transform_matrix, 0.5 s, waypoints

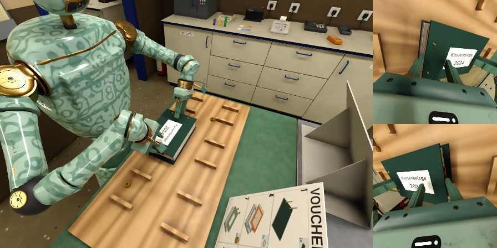R 431 -85 82, 3 46 -89, 1 -89 -45, 52. L 433 106 81, 2 -45 -89, -1 -89 45, 51. Base. Camera 702 -407 609, -29 63 -72, 90 43 2
right matrix: 0.999 0.015 0.031 0.431 -0.001 -0.890 0.455 -0.085 0.034 -0.455 -0.890 0.082; gripper: 0.052
left matrix: 1.000 -0.006 0.021 0.433 0.004 -0.893 -0.450 0.106 0.021 0.450 -0.893 0.081; gripper: 0.051
base: 0.000 0.000 0.000

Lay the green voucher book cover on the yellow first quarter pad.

right matrix: 0.999 0.019 0.034 0.431 0.001 -0.884 0.468 -0.083 0.038 -0.468 -0.883 0.078; gripper: 0.050
left matrix: 1.000 -0.015 0.023 0.432 -0.003 -0.887 -0.462 0.103 0.028 0.462 -0.886 0.079; gripper: 0.050
